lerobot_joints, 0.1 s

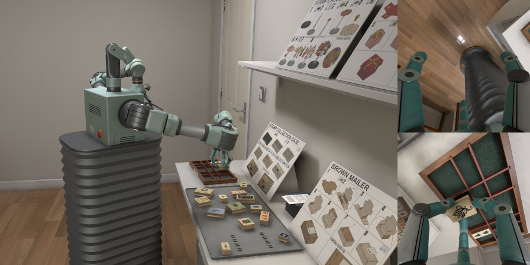R joints 72 30 -75 91 -145 118 99, 530 -153 884, 0 0 -100, -17 99 0, 40, tips 0 -28 146, 23 13 146, -26 14 146. L joints 110 73 -78 133 -115 138 -27, 303 331 1114, 0 -1 -100, 76 -65 0, 142, tips 0 82 147, 71 -41 147, -71 -41 147. Torso joints 375. Base. Camera -599 -1502 1507, 57 78 -25, 81 -58 2
{"right_j1.pos": 71.9, "right_j2.pos": 30.1, "right_j3.pos": -75.4, "right_j4.pos": 91.4, "right_j5.pos": -145.4, "right_j6.pos": 117.6, "right_j7.pos": 99.2, "right_grip.pos": 28, "right_thumb_x.pos": 0.0, "right_thumb_y.pos": -27.9, "right_thumb_z.pos": 146.3, "right_index_x.pos": 23.2, "right_index_y.pos": 13.5, "right_index_z.pos": 146.2, "right_middle_x.pos": -25.6, "right_middle_y.pos": 14.5, "right_middle_z.pos": 146.4, "left_j1.pos": 110.4, "left_j2.pos": 72.8, "left_j3.pos": -77.8, "left_j4.pos": 133.2, "left_j5.pos": -115.3, "left_j6.pos": 137.7, "left_j7.pos": -27.1, "left_grip.pos": 100, "left_thumb_x.pos": 0.0, "left_thumb_y.pos": 82.0, "left_thumb_z.pos": 146.6, "left_index_x.pos": 71.1, "left_index_y.pos": -41.0, "left_index_z.pos": 146.5, "left_middle_x.pos": -71.1, "left_middle_y.pos": -41.0, "left_middle_z.pos": 146.5, "t1.pos": 375.2, "forward.pos": 0.0, "left.pos": 0.0, "turn_left.pos": 0.0}

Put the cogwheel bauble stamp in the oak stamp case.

{"right_j1.pos": 71.0, "right_j2.pos": 30.2, "right_j3.pos": -75.4, "right_j4.pos": 91.8, "right_j5.pos": -146.0, "right_j6.pos": 116.6, "right_j7.pos": 99.4, "right_grip.pos": 18, "right_thumb_x.pos": 0.0, "right_thumb_y.pos": -21.7, "right_thumb_z.pos": 145.1, "right_index_x.pos": 20.9, "right_index_y.pos": 11.5, "right_index_z.pos": 145.5, "right_middle_x.pos": -18.9, "right_middle_y.pos": 8.4, "right_middle_z.pos": 144.3, "left_j1.pos": 110.4, "left_j2.pos": 72.8, "left_j3.pos": -77.8, "left_j4.pos": 133.2, "left_j5.pos": -115.3, "left_j6.pos": 137.7, "left_j7.pos": -27.1, "left_grip.pos": 100, "left_thumb_x.pos": 0.0, "left_thumb_y.pos": 82.0, "left_thumb_z.pos": 146.6, "left_index_x.pos": 71.1, "left_index_y.pos": -41.0, "left_index_z.pos": 146.5, "left_middle_x.pos": -71.1, "left_middle_y.pos": -41.0, "left_middle_z.pos": 146.5, "t1.pos": 375.2, "forward.pos": 0.0, "left.pos": 0.0, "turn_left.pos": 0.0}
